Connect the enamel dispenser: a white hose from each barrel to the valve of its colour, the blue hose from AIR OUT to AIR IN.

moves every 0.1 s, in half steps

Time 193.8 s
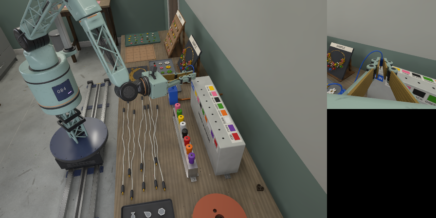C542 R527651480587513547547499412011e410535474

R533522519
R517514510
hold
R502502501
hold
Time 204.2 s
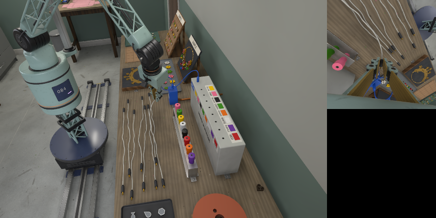C542 R480683483500594535432474569011e410518495

R510466464532582524500
R510472459534582525500
R510476459534580525500
R512480456536578526500
R513484454538578527500
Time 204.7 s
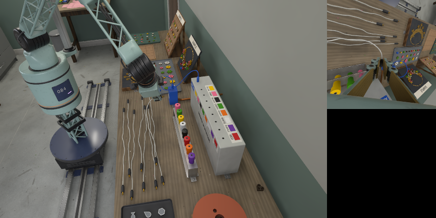C542 R483676473513582556500444583011e405524478

R512486452540576526500
R511486453543574525500
R511490453545572526500
R512490452547570527500
R512490452549568527500
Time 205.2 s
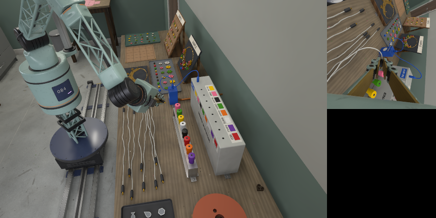C542 R486672461535565568560429537011e398533462

R511488453551566523500
R511488453554564522500
R511490453556562523500
R512490456560560521500
R512490456561558519500
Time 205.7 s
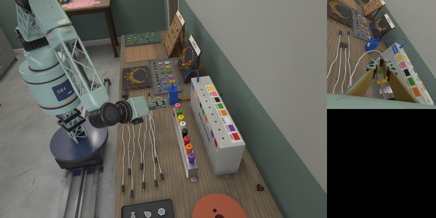C542 R489669449561542567576446465011e391540449

R516492456563554516500
R521494457564552514500
R532500461566548511500
R545504464563544507500
R555514477545532503500
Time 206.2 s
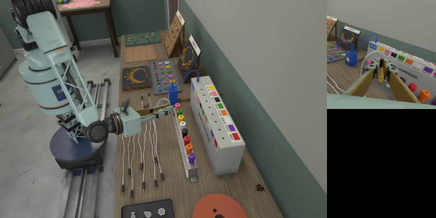C542 R496668438584518552553491416011e390551441

R558520492525518501500
R552522507510508499500
R538518511
R520512509
R509506505
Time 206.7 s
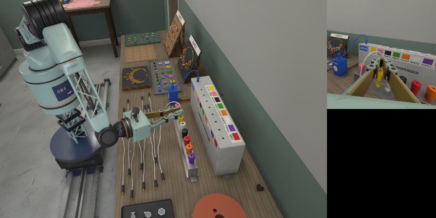C542 R507673438588511547547501412011e397559442

hold
hold
hold
R501504503
R501510503
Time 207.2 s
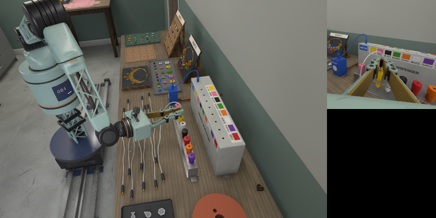C542 R507673439588512546547501412011e397559442

R501516503
R500516500
R500514500499502502500
R500514500
R501512503498500503500
